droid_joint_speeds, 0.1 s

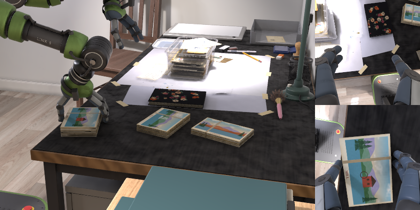R joints -12 25 46 15 -110 -10, 500 -54 22, -4 34 -94, 97 25 5, 116, tips 0 -67 146, 12 66 147, -12 66 147. L joints 25 2 101 50 -102 54, 534 298 173, 49 -9 -87, -18 -98 0, 116, tips 0 67 146, 12 -66 147, -12 -66 147. Torso joints 714. Camera 1020 -1194 544, -23 90 -37, 97 25 0

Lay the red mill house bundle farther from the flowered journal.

[0.00, 0.00, 0.00, 0.00, 0.00, 0.00, 0.09, 0.000, 0.023, -0.003, 0.000, -0.021, 0.000, 0.000, -0.021, 0.000, 0.00, 0.00, 0.00, 0.00, 0.00, 0.00, 0.08, 0.000, 0.000, 0.000, 0.000, 0.000, 0.000, 0.000, 0.000, 0.000, 0.000]
